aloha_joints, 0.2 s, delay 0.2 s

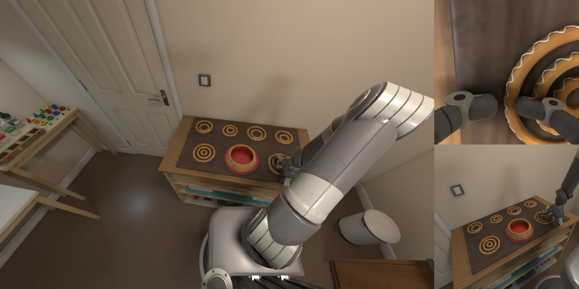R joints 46 40 9 127 -13 7 -21, 421 -259 21, 15 -2 -99, 97 -17 15, 18, tips 0 -22 158, 30 125 156, 0 20 160, -30 124 157. Torso joints 860. Base. Camera 15 156 872, 61 0 -79, 0 -100 0
[0.811, 0.701, 0.153, 2.215, -0.219, 0.117, -0.373, 0.12, 0.000, -0.022, 0.158, 0.030, 0.125, 0.156, 0.000, 0.020, 0.160, -0.030, 0.124, 0.157, 0.860, 0.000, 0.000, 0.000]

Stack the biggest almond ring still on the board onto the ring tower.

[0.811, 0.705, 0.150, 2.220, -0.219, 0.108, -0.372, 0.12, 0.000, -0.022, 0.158, 0.030, 0.125, 0.156, 0.000, 0.020, 0.160, -0.030, 0.124, 0.157, 0.860, 0.000, 0.000, 0.000]
